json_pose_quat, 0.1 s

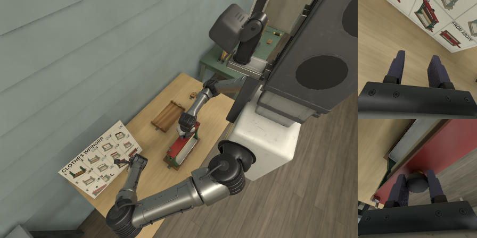R 298 -7 243, 0 0 -100, -64 -77 0, 36. L 484 301 162, 42 6 -91, 30 -95 8, 44. Base. Camera 120 449 1203, 24 -48 -85, -86 -51 4
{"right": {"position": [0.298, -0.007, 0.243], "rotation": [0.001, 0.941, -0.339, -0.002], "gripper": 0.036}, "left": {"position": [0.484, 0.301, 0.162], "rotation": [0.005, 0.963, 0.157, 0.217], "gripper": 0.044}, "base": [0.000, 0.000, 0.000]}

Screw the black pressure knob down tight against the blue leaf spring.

{"right": {"position": [0.300, -0.008, 0.243], "rotation": [0.004, 0.821, -0.571, 0.000], "gripper": 0.047}, "left": {"position": [0.485, 0.300, 0.161]}}
